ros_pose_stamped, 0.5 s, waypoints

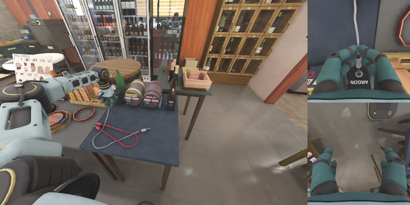R 385 -381 333, 0 0 -100, 0 100 0, 112, tips 19 -66 131, 19 66 131, -19 66 131, -19 -66 131. L 466 541 68, -1 0 -100, -27 96 0, 1, tips 19 7 132, 19 -10 132, -19 -13 131, -19 12 131. Base. Head 27 40. Camera 129 39 529, 68 35 -64, 45 -89 0
right_pose: {position: {x: 0.3848, y: -0.3810, z: 0.3326}, orientation: {x: 0.000, y: -1.000, z: 0.000, w: 0.001}}
right_gripper: {position: 0.1117}
right_thumb: {thumb_x: 0.0186, thumb_y: -0.0659, thumb_z: 0.1312}
right_index: {index_x: 0.0186, index_y: 0.0657, index_z: 0.1312}
right_middle: {middle_x: -0.0186, middle_y: 0.0657, middle_z: 0.1312}
right_ring: {ring_x: -0.0186, ring_y: -0.0657, ring_z: 0.1312}
left_pose: {position: {x: 0.4655, y: 0.5411, z: 0.0681}, orientation: {x: 0.137, y: -0.991, z: 0.000, w: 0.007}}
left_gripper: {position: 0.0012}
left_thumb: {thumb_x: 0.0186, thumb_y: 0.0071, thumb_z: 0.1318}
left_index: {index_x: 0.0186, index_y: -0.0103, index_z: 0.1318}
left_middle: {middle_x: -0.0186, middle_y: -0.0126, middle_z: 0.1306}
left_ring: {ring_x: -0.0186, ring_y: 0.0122, ring_z: 0.1306}
base: {forward: 0.0000, left: 0.0000, turn_left: 0.000}
head: {pan: 0.472, tilt: 0.698}

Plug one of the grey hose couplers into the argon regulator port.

right_pose: {position: {x: 0.3845, y: -0.3807, z: 0.3328}, orientation: {x: 0.000, y: -1.000, z: 0.000, w: 0.000}}
left_pose: {position: {x: 0.4742, y: 0.5437, z: 0.0683}, orientation: {x: 0.137, y: -0.991, z: -0.001, w: 0.006}}
left_gripper: {position: 0.0000}
left_thumb: {thumb_x: 0.0186, thumb_y: -0.0204, thumb_z: 0.1150}
left_index: {index_x: 0.0186, index_y: 0.0283, index_z: 0.1049}
left_middle: {middle_x: -0.0186, middle_y: 0.0230, middle_z: 0.1078}
left_ring: {ring_x: -0.0186, ring_y: -0.0232, ring_z: 0.1078}
base: {forward: 0.0000, left: -0.0003, turn_left: -0.001}
